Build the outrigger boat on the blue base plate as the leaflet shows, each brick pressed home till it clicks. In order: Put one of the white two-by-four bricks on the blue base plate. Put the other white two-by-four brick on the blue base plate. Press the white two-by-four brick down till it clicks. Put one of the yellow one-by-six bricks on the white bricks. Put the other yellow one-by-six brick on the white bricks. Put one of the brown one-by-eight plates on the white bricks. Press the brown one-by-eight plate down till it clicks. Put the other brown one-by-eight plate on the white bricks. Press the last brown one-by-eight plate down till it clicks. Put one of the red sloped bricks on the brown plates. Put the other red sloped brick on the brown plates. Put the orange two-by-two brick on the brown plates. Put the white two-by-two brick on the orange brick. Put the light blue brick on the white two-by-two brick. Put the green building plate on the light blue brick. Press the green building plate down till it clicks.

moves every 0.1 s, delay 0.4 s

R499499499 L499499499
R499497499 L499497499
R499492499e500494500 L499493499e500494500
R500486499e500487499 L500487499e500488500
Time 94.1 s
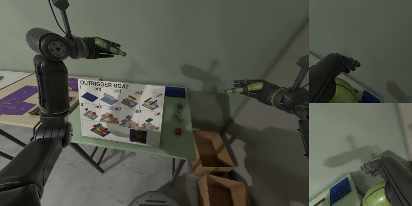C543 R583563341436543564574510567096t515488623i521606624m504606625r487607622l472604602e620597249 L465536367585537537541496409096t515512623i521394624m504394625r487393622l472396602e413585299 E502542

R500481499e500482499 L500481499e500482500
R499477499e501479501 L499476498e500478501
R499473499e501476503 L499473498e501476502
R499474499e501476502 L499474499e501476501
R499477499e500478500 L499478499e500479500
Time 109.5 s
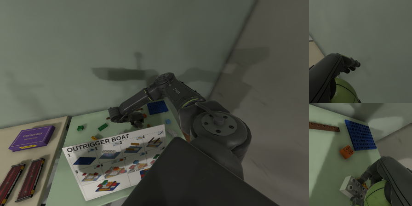C546 R476655352518597488554500584015t515525624i515566625m506545563r490542556l478541551e522570349 L369534285523537590597496477096t515512623i521394624m504394625r487393622l472396602e391584202 E450546

R523500546500478500500
R523502545500479500500
R521505540501479500500
R518507534501480500500
R512509522500483501500
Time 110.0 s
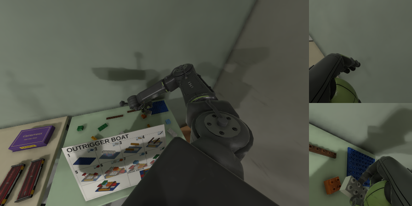C546 R488653379523597496515501599015t515525624i515566625m506545563r490543556l478542551e540564350 L369534285523537590597496477096t515512623i521394624m504394625r487393622l472396602e390584202 E450546

R507508512500487501500
R503504504
R500500500501498500500
hold
hold
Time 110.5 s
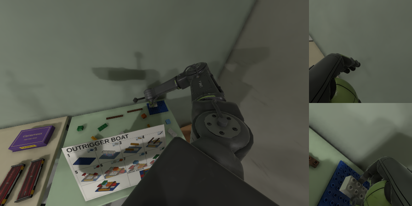C546 R498657397522597504479500598015t515525624i515566625m506545563r490543556l478542551e550563349 L369534285523537590597496477096t515512623i521394624m504394625r487393622l472396602e390584202 E450546

hold
hold
hold
R500498498
hold
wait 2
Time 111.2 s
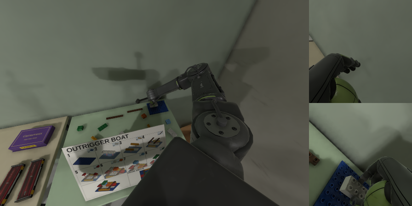C546 R498658398522597506476500597015t515525624i515566625m506545563r490543556l478542551e550564349 L369534285523537590597496477096t515512623i521394624m504394625r487393622l472396602e390584202 E450546

R500507500
R500514500500500501500
R499513500
R500507500
R500503499
R500502498
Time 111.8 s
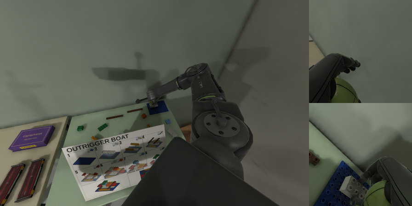C546 R498661399522597506476500597015t515525624i515566625m506545563r490543556l478542551e548565349 L369534285523537590597496477096t515512623i521394624m504394625r487393622l472396602e390584202 E450546

R500501498
R500501499
hold
hold
hold
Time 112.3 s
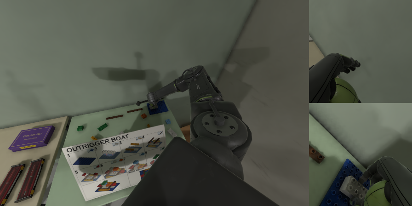C546 R498665399521598506476499597015t515525624i515566625m506545563r490543556l478542551e547567349 L369534285523537590597496477096t515512623i521394624m504394625r487393622l472396602e390584202 E450546

R501500499
R501500500
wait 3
R501503499t502525492i504478492
R502506499t502528490i504475490
R502508498t502529490i504474490
R502511498t503529490
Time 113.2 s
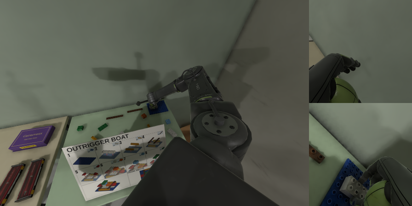C546 R497665399521598506476499597015t515525624i515566625m506545563r490543556l478542551e547567349 L369534285523537590597496477096t515512623i521394624m504394625r487393622l472396602e390584202 E450546

R502513499t504528491
R503514499
R503512498e495503500
R503511497e496502500
Re496503500
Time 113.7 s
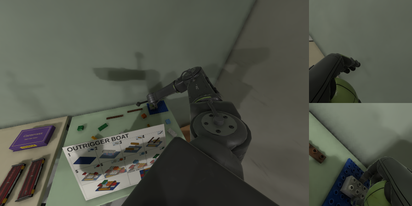C546 R497666400521598506476499597015t514526624i515566625m506545562r490543556l478542551e546568350 L368534285523537590597496477096t515512623i521394624m504394625r487393622l472396602e390584203 E450546

hold
hold
R503507497
R504504497
R504501496
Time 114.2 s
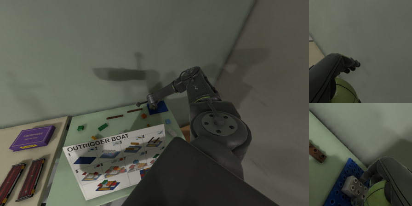C546 R497667400521598507476499597014t513526624i515566625m506545562r490543556l478542551e545568350 L368535285523537590597496477096t515512623i521394624m504394625r487393622l472396602e390584203 E450546

R504498494
R505498491
R505498488
R505498486
R503498486t502528490
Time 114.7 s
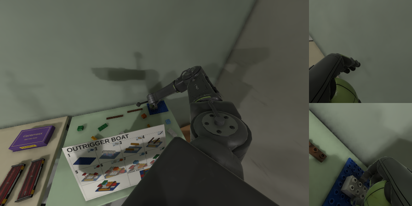C546 R498666398521598506476499597015t515526624i515566625m506545562r490543556l478542551e547567349 L369535285523537590597496477096t515512623i521394624m504394625r487393622l472396602e390584202 E450546

R503499490
R502499494
hold
hold
hold
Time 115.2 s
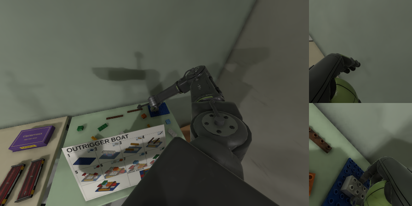C546 R500666392521598506476499597015t514526624i515566625m506545562r490543556l478542551e550566348 L369534285523537590597496477096t515512623i521394624m504394625r487393622l472396602e390584202 E450546

R500498498t501515496i502486496
R500497497t500499500i500499500
Rt500498500i500502500
R500496498t500496500i500504500
R500494498t500490500i500511500m500499503r500499502l500499501
R500492497t500486500i500515500m500499507r501497503l500500503
R501488498t501490500i500511500m500499509r500498506l500499504
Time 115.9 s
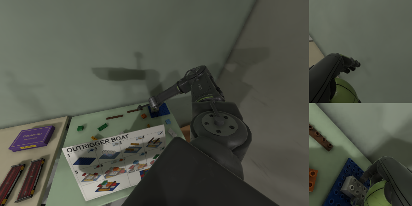C546 R500666391521598506476499597017t514524624i515567625m506545562r490543556l478542551e550566348 L369534285523537590597496477096t515512623i521394624m504394625r487393622l472396602e390584202 E450546

R501485499500501500500t501496500i500505500r500499504l501497504
R501487498500509500500m500500505l501498505
R501490497500519500500r500500502
R502491495500527500500r500500502
R504492493501531500500r500500502l500500502
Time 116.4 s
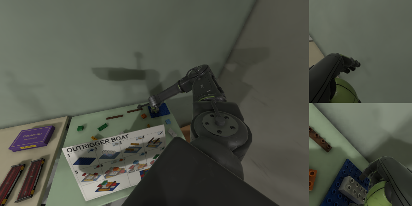C546 R500662391521598506476499597037t515511624i515582625m506543570r490540560l478541554e553564348 L369534285523537590597496477096t515512623i521394624m504394625r487393622l472396602e390584202 E450546

R507492490501532500500r500500502
R509492489500533500500r500500502
R509493487500533500500r500500502e483500503
R509494486500533499500e485502502
R510494486500532499500e489505501
